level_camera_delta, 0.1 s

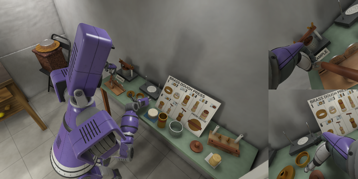R 50 937 826, -12 63 77, 99 0 15, 90, tips 15 -6 124, 24 99 125, 6 100 125, -10 40 66. L -209 911 1106, -8 99 9, -75 0 -66, 0, tips 15 -39 124, 24 -51 125, 8 -52 125, -10 -41 58. Base. Camera 1854, -1 71 70, 100 1 0

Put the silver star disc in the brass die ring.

R500500500500500500499t500500500m500500500r500500499 L500497499t503474488i497513494m497512492r500499499 B500500500
